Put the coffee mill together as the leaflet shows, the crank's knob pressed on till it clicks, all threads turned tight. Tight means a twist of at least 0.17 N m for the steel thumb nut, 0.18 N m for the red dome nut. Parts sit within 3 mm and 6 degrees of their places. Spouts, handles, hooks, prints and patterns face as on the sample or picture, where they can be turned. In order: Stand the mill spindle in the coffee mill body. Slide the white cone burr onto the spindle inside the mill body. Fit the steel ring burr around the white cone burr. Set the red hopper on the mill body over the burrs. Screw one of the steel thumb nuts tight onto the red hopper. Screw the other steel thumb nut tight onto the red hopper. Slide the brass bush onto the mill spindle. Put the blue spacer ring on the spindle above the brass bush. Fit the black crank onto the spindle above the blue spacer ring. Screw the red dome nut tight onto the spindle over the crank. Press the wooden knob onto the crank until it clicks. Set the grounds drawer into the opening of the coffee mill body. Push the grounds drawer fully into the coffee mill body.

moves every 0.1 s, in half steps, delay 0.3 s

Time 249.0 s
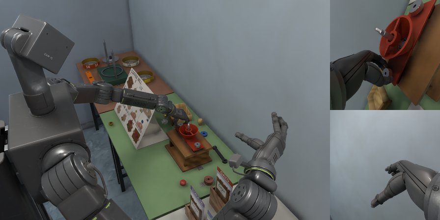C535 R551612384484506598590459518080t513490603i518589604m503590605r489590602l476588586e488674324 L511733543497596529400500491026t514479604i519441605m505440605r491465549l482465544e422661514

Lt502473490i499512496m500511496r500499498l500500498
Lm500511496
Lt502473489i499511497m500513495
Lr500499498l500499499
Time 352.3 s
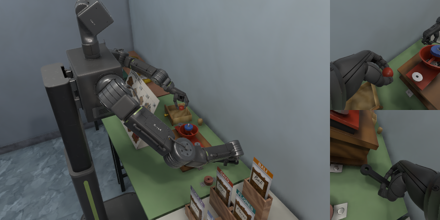C535 R562753495490600502523500597005t515526590i515549592m506537553r492534548l482534544e504683438 L513719564508593463402500480023t513480605i520444605m506444605r491464547l482465543e427669622

R439432480
R458460488
hold
R488490497
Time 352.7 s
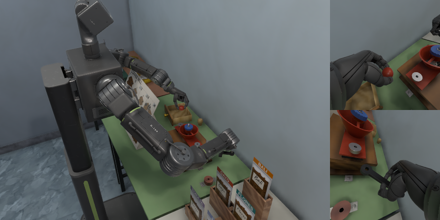C535 R553735491491600502523500597005t515526590i515549592m506537553r492534548l482534544e501674421 L513719564508593463402500480023t513480604i520444605m506444605r491464547l482465543e427669622

hold
hold
hold
R498496499
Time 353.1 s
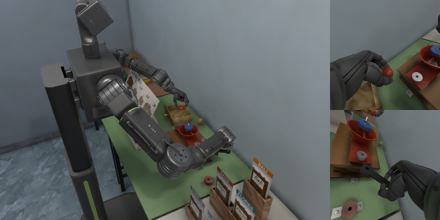C535 R549732490490599502523500597005t515526590i515549592m506537553r492534548l482534544e499671415 L513719564508593463402500480023t513480604i520444605m506444605r491464547l482465543e427669622

R498488501e503492503 L498488499e502490501
R499472502e503476503 L498472499e502474501
R498452501e503458503 L498452501e502458501
R498436499e502446501 L496438501e502444501
R496432499e502440501 L496434501e502440501
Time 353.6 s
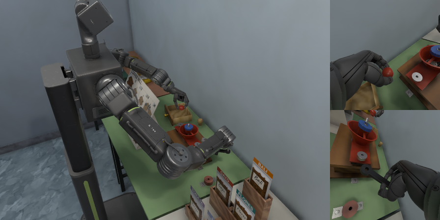C535 R549731490490599502523500597005t515526590i515549592m506537553r492534548l482534544e499670415 L513718564508593463402500480023t513480604i520444605m506444605r491464547l482465543e427668622

R498434499e501440502 L498436499e502440501
R498438501e501442502 L498440499e502442499
R498448501e500446506 L498450499e503446497
R498464501e500462506 L498466499e501460496
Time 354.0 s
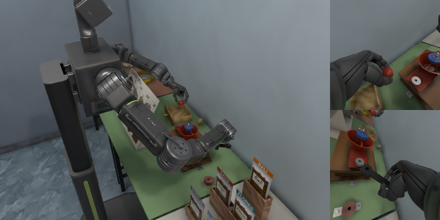C535 R549722490490599502523500597005t515526590i515549592m506537553r492534548l482534544e499663415 L513709564508593463402500480023t513480604i520444605m506444605r491464547l482465543e427661623

Re500478506
hold
R498496499
L498496501
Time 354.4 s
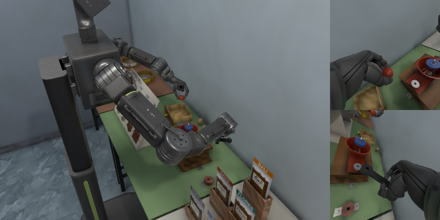C535 R549715490490599502523500597005t515526590i515549592m506537553r492534548l482534544e499654415 L513702564508593463402500480023t513480604i520444605m506444605r491464547l482465543e427652622

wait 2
R485492510500508500500
R472486523500516500500
R455480539500526500500
R445478553500536500500
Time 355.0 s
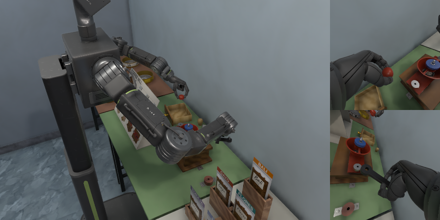C535 R549715490490599502523500597005t515526590i515549592m506537553r492534548l482534544e499653415 L513702564508593463402500480023t513480604i520444605m506444605r491464547l482465543e427651622

R439478559500540500500
R438480561502544501500
R443484559502544501500
R448490556502546499500
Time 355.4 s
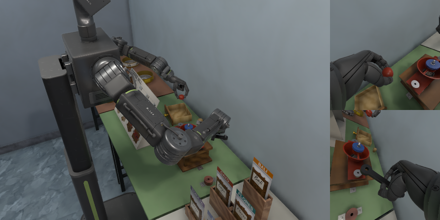C535 R544713494490599503534501594005t515526590i515549592m506537553r492534548l482534544e498652414 L513701564508593463402500480023t513480604i520444605m506444605r491464547l482465543e427651622

R456498552502546499500
R459502548501548498500
R464506544500546500500
R467512541500544500500
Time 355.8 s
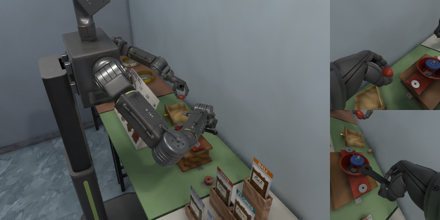C535 R536711503491599505554501584005t515526590i515549592m506537553r492534548l482534544e496656414 L513701565508593463402500480023t513480604i520444605m506444605r491464547l482465543e427651622

R475518530500534500500
R482522520501522498500
R489518509
hold
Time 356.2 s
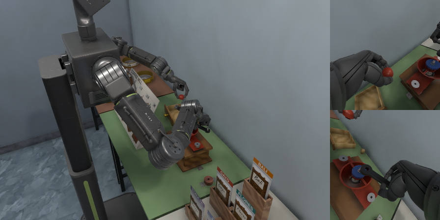C535 R530712511492599507573501568005t515526590i515549592m506537553r492534548l482534544e493665420 L513701565508593463402500480023t513480604i520444605m506444605r491464547l482465543e427651622

hold
hold
hold
hold
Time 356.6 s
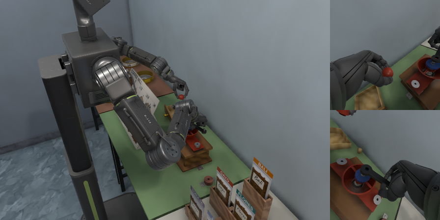C535 R528715513494599508579500561005t515526590i515549592m506537553r492534548l482534544e490670423 L513701565508593463402500480023t513480604i520444605m506444605r491464547l482465543e427651622

hold
R502504501504498499500
R505510504507494498500
R503518503507494498500
R501518502
R500514500
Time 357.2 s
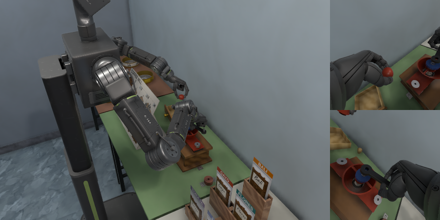C535 R528715513494599508579500561005t515526590i515549592m506537553r492534548l482534544e490670423 L513701565508593463402500480023t513480604i520444605m506444605r491464547l482465543e427651622

hold
R498502499
hold
hold
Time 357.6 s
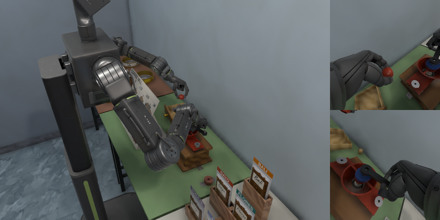C535 R529718514494599511578498563005t515526590i515549592m506537553r492534548l482534544e489670423 L513701565508593463402500480023t513480604i520444605m506444605r491464547l482465543e427651622

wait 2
R498504499
R498508499500498500500
R498512499
R499514498
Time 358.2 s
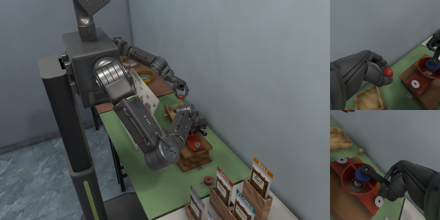C535 R529719514494599511578497563005t515526590i515549592m506537553r492534548l482534544e489670423 L513701565508593463402500480023t513480604i520444605m506444605r491464547l482465543e427651622

hold
hold
hold
hold
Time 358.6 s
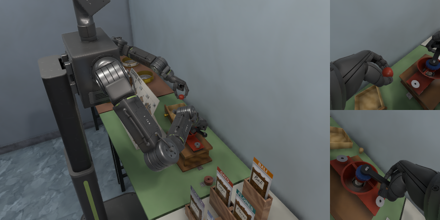C535 R529721514494599511577497564005t515526590i515549592m506537553r492534548l482534544e489670423 L513701565508593463402500480023t513480604i520444605m506444605r491464547l482465543e427651622

hold
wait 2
R498498499498500499500 L501500484500502500500
L502500463500506500500
R498496501497500497500 L507504433500510500500
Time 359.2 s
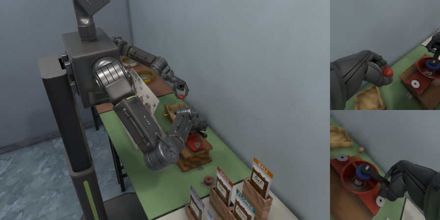C535 R529721514494599511577497564005t515526590i515549592m506537553r492534548l482534544e489671423 L513701565508593463402500480023t513480604i520444605m506444605r491464547l482465543e427651622

L513506406500514500500
L516510386500518500500
L519512376500520500500t502491498m499504499e575530443
L520516373500524500500
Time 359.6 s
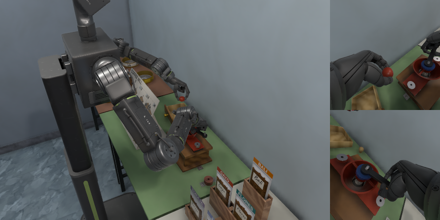C535 R529721514495599510577498564005t515526590i515549592m506537553r492534548l482534544e489671423 L514702559506593463401500483023t513480604i520444605m506444605r491464547l482465543e429653621

L520520375501526498500
L518522389501524498500t501489498m499506498
L513522406501520498500t500488497i499505499
L508524436500514500500
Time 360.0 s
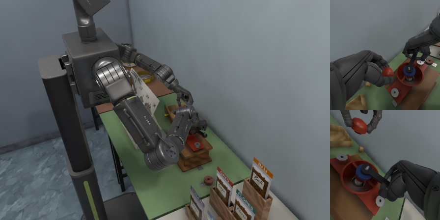C535 R529721514495599509577498564005t515526590i515549592m506537553r492534548l482534544e489671423 L517704540502593462400500494023t514479604i520444605m505443605r491464547l482465543e440658612

L503524461
L499518481500504500500t500490498i500505499
L498510493t499492498i500504499m500505498
hold
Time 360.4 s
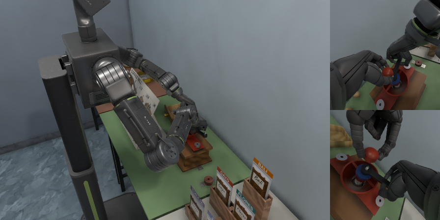C535 R529721514495599510577497564005t515526590i515549592m506537553r492534548l482534544e489671423 L520708526498593463400500505023t514479604i520443605m504443605r491464547l482465543e448661603

hold
hold
hold
hold
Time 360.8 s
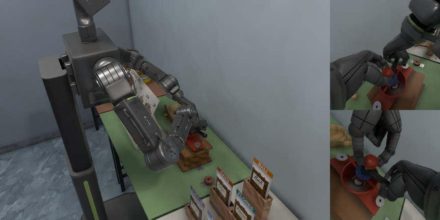C535 R529721514495599509577497564005t515526590i515549592m506537553r492534548l482534544e489671423 L520710524498593463400500506023t513479604i520444605m504443605r491464547l482465543e449663601

Rt501506498i502493495r500501499l500501499
hold
L497498503
hold
hold
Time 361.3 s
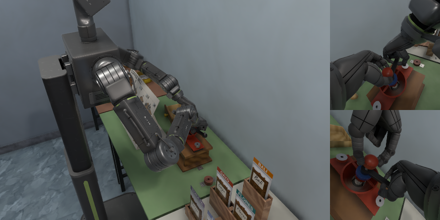C535 R529721514495599510577497564005t515526590i516549592m506537553r492535548l482535543e489671423 L520710524498593463400500506023t513479604i520444605m504443605r491464547l482465543e449663601

hold
L498506499504500499500
L500512500507500498500
L498516499507500498500
L498518499
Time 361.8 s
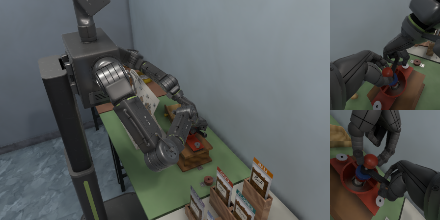C535 R529721514495599510577497564005t515526590i516549591m506537553r492535547l482535543e489671423 L520710525498593463400500506023t513479604i520444605m504443605r491464547l482465543e449663601

hold
L498508501
hold
hold
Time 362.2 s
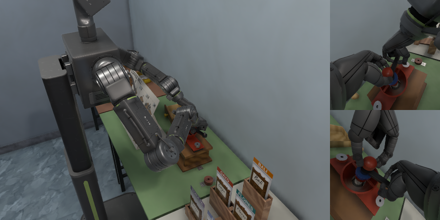C535 R529721514495599510577497564005t515526590i516549591m506537553r492535547l482535543e489671423 L520712525498594466400501506023t513479604i520444605m505443605r491464547l482465543e449663600

R498498499
hold
Lt500489497m501505498
Lt500488497i499505499
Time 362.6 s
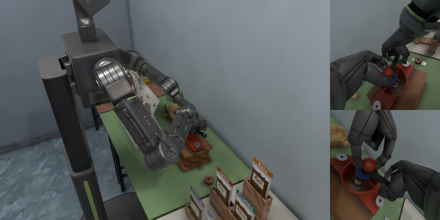C535 R529721514495599510577497564005t515525590i516549591m506537553r492535547l482535543e489671423 L520713525499594466400501506023t513479604i520444605m505444605r491464547l482465543e449664600

Lm500506498
hold
hold
L489502518t500494499i500503500m500503499e494492515
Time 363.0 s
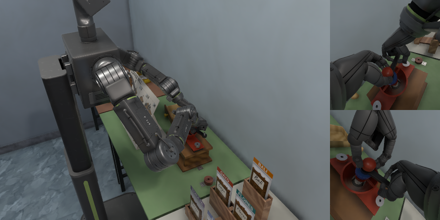C535 R529721514495599510577497564005t515525590i516549591m506537553r492535547l482535543e489671423 L520713525499594466400501506023t513479604i520444605m505443605r491464547l482465543e449664600

L481502528t501500500i501500500m501500500
L472502517t500501500i500499500m500499500
L469502491t499503500i499500499m500499500
R498498499498500499500 L480502467m500498500
L497502453
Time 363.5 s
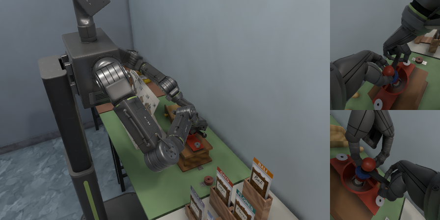C535 R529721514495599510577497564005t516525590i516549591m506537553r492535547l482535543e489671423 L519713527499594466400501506024t514478604i522439606m506443605r491464547l482465543e448663601

L515502456i498509499
L528500469i498508499
L534500499i499503500m501505499
L534498527i500499500r500500501l500500501
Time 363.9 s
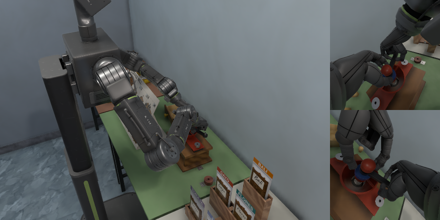C535 R529721514495600509577498564005t515525590i516549591m506537553r492535547l482535543e489671423 L518714523499594466400501505031t513481604i521438605m505436606r491464547l482465543e448664600

Ri500494497r499501500 L518498547t500501500m500499500r500502503l500501503
L497498553i500498500e486480535
L476498545t496496499l501501502
L463498527t495493499r500500501
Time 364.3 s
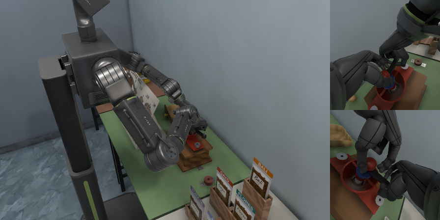C535 R529721513495599509577498564005t516525591i516549591m506537553r492535547l482535543e489671423 L523714522498594466400501506030t515484604i520442605m506441605r491464548l482465543e451664597

R498498501 L457500498r500500501l500500501
L460500472t500499500r500500503l500501502
L476498453r500501502
L495498444r500500502l501501502
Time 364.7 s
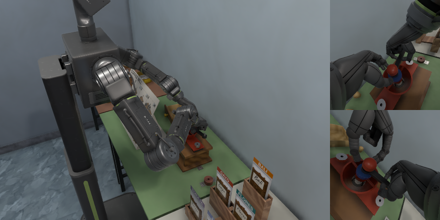C535 R529721514495600509577498564005t515525591i515549591m506537553r491536547l482535543e489671423 L520714529499594466400501506029t512482604i520440605m506440605r491466550l482466546e448662602

L516500453i500509500
L529500471i500508499m500505499
L535498502i500503500m500506500
L533498528i500499500m500503500r500500501
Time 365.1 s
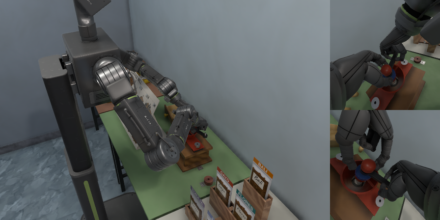C535 R529721514495600509577498564005t515525591i515549591m506537553r491536547l482535543e489671423 L518714523499594466400501505033t513481604i520437605m505435606r491466553l482467548e448665600

L518498547m500501500l500500501
L497498553m500499500r500500501e487482536
L476498545t496496500
L463498527t495493500
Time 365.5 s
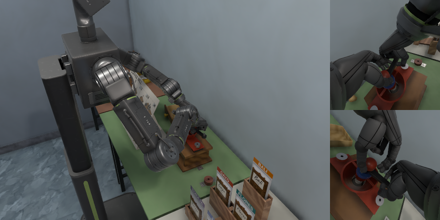C535 R529721513495600509577498564005t515525591i515549591m506537553r491536547l482535543e489671423 L523714522498594466400500506030t515484604i520441605m505441605r491466554l482467548e451664597

L457500498
L460500472t500499500r500500501
L478498454
L497500445t501501500
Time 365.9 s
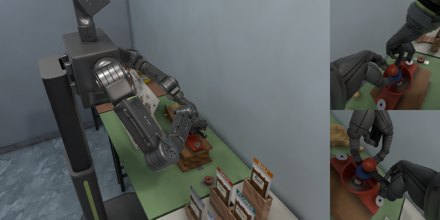C535 R529721514495600509577498564005t515525591i515549591m506537553r491536547l482535543e489671423 L520714529499594466400501506029t512481605i520440605m505440605r491466554l482467549e448662602

L515500454i500509499
L529500471i500508499
L535498502i500502500m500505499
L533498528i500499500
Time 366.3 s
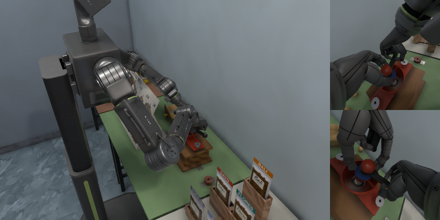C535 R529721514495600509577498564005t515525591i515549591m506537553r491536547l482535543e489671423 L518714523499594466400501505033t513481605i520437606m505435606r491466555l482467549e448665600

L518498547m500501500l500500501
L497498553m500499500e486480533
L476498545t496496499m500499500
L463498527t495493499
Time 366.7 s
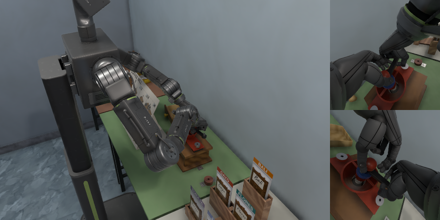C535 R529721513495600509577498564005t515525591i515549591m506537553r491536547l482535543e489671423 L523714522498594466400500506031t515484605i520440605m505440605r491466555l482467549e451664597

L457500498t497496499
L460500472t500499500
L478498454
L497498445t501501500
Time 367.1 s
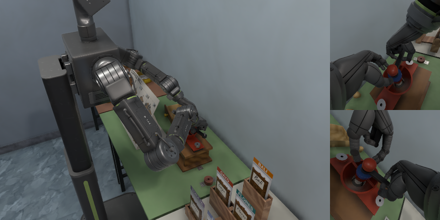C535 R529721514495600509577498564005t515525591i515549591m506537553r491536547l482535543e489671424 L520714529499594466400501506029t512482604i520440605m505440605r491466555l482468550e448662602

L515500454i500509500
L529500471i500508499m501505499
L535498502i500503500m501505499
L533498528i500499500
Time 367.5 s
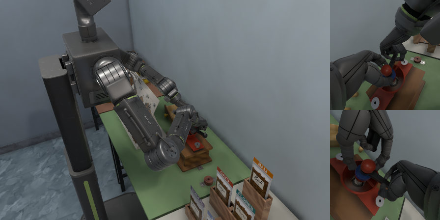C535 R529721514495600509577498564005t515525591i515549591m506537553r491536547l482535543e489671423 L518714523499594466400501505033t512481604i520436605m505435606r491466555l482468550e448665600

L518498547
L497498553m500499500e487482536
L476498545t496496500
L463498527t495493499
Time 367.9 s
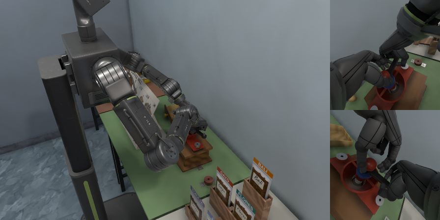C535 R529721513495599509577498564005t515525591i515549591m506537553r491536547l482535543e489671423 L523714522498594466400500506031t514484605i520441605m506440605r491466555l482467550e451664597

L457500498t498496500
L460500472t500499500
L478498454
L497500445
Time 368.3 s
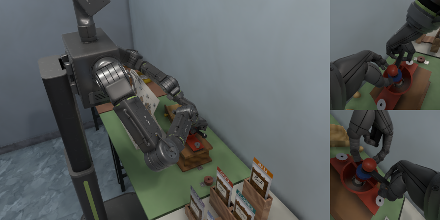C535 R529721514495600509577498564005t515525591i515549591m506537553r491536547l482535543e489671423 L520714529499594466400501506030t512482604i520440605m506439605r491466555l482467550e448663602

L516500453i500509499
L529500471i500508499m500505500
L535498502i500503500m500506500
L532498526i500499500m500503500
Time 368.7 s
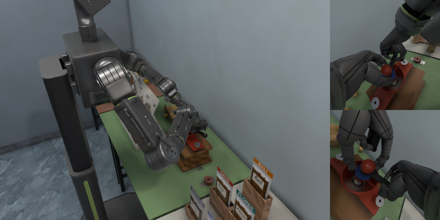C535 R529721514495600509577498564005t515525591i515549591m506537553r491536547l482535543e489671423 L518714523499594466400501505033t512481604i520436606m505435605r491466555l482467550e448665600

L508498529m500501500
L483498522m500499500
L477498514
L481498509t497497499
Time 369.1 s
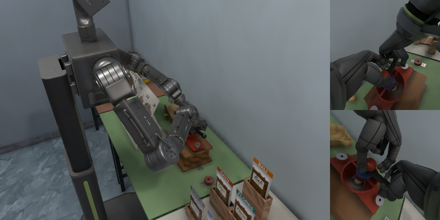C535 R529721513495600509577498564005t515525591i515549591m506537553r491536547l482535543e489671423 L522714522498594466400500506030t514483605i520441605m505441605r491466555l482467550e451665597

Le500494506
hold
hold
hold
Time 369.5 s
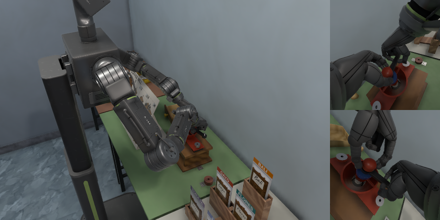C535 R529721514495600509577498564005t515525591i515549591m506537553r491536547l482535543e489671423 L520714525499594466400501506029t512482604i520440605m505440605r491466555l482467550e449665599

L491500518t500501500
L483500529
L475500516
L472500490
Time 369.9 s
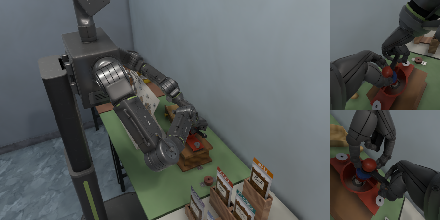C535 R529721514495600509577498564005t515525591i515549591m506537553r491536547l482535543e489671423 L520714525499594466400501506029t512481604i520439605m505440605r491466555l482467550e449664600

L483500464i500503500
L497500451i500507500
L515500454i500510500
L529500471i499509499
